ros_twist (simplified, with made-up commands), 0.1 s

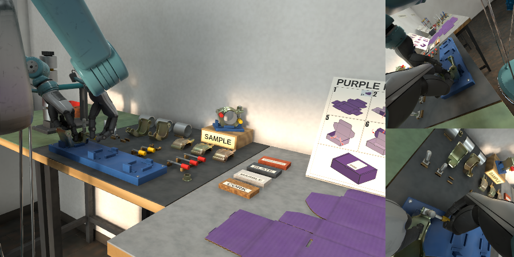R 395 13 52, -47 2 -88, 83 -35 -44, 3, tips 14 40 123, 22 63 126, 4 53 124. L 363 131 36, 0 -1 -100, -24 97 -1, 0, tips 33 -78 95, 29 -110 121, 5 -40 64. Base. Camera -207 -750 335, 80 55 -25, 58 -82 6

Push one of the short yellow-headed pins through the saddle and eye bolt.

right_twist: {linear: {x: 0.000, y: 0.000, z: 0.000}, angular: {x: 0.00, y: 0.00, z: 0.00}}
right_gripper: {position: 0.000}
right_thumb: {thumb_x: 0.000, thumb_y: -0.012, thumb_z: 0.001}
right_index: {index_x: 0.000, index_y: 0.000, index_z: 0.000}
right_middle: {middle_x: 0.002, middle_y: -0.010, middle_z: -0.010}
left_twist: {linear: {x: 0.000, y: 0.000, z: 0.000}, angular: {x: 0.00, y: 0.00, z: 0.00}}
left_gripper: {position: 0.000}
left_thumb: {thumb_x: 0.000, thumb_y: 0.000, thumb_z: 0.000}
left_index: {index_x: 0.000, index_y: 0.000, index_z: 0.000}
left_middle: {middle_x: 0.000, middle_y: 0.000, middle_z: 0.000}
cmd_vel: {linear: {x: 0.000, y: 0.000}, angular: {z: 0.00}}
